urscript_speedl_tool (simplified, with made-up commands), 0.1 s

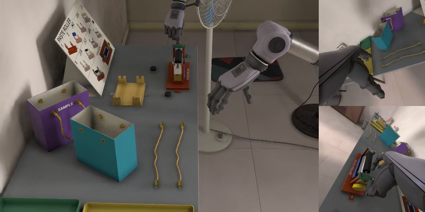R 52 910 1799, -1 100 -1, -27 -1 -96, 17, tips 15 25 108, 23 70 109, 5 43 68, -11 41 60, -27 39 54. L 182 754 1089, 0 100 0, 98 0 19, 96, tips 15 12 123, 26 -105 124, 5 -106 125, -16 -106 122, -40 -102 103. Base. Camera 1041, -2 57 82, 100 3 0

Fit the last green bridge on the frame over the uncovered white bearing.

right: speedl(in_tool([-0.019, -0.119, -0.057, 0.01, -0.01, 0.48]), a=5)
right: rq_move(209)
right: set_thumb([0.000, 0.000, 0.000])
right: set_index([0.000, 0.000, 0.000])
right: set_middle([0.000, 0.000, 0.000])
right: set_ring([0.002, 0.003, 0.010])
right: set_little([0.001, -0.004, 0.012])
left: speedl(in_tool([0.000, 0.000, 0.000, 0.00, 0.00, 0.00]), a=5)
left: rq_move(0)
left: set_thumb([0.000, 0.000, 0.000])
left: set_index([0.000, 0.000, 0.000])
left: set_middle([0.000, 0.000, 0.000])
left: set_ring([0.000, 0.000, 0.000])
left: set_little([0.000, 0.000, 0.000])
set_base([0.000, 0.000, 0.00])
